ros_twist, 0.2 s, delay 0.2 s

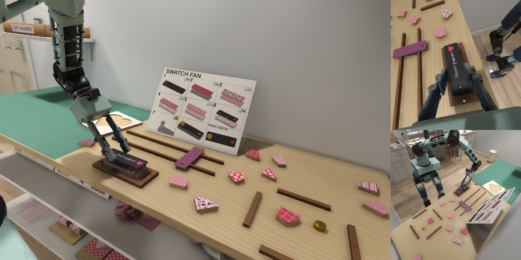R 426 268 68, 9 -64 -76, -99 -14 0, 44. Camera 70 -263 413, 76 52 -40, 59 -80 7

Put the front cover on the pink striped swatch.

twist: {linear: {x: 0.000, y: 0.000, z: -0.022}, angular: {x: 0.00, y: 0.00, z: -0.05}}
gripper: {position: 0.035}
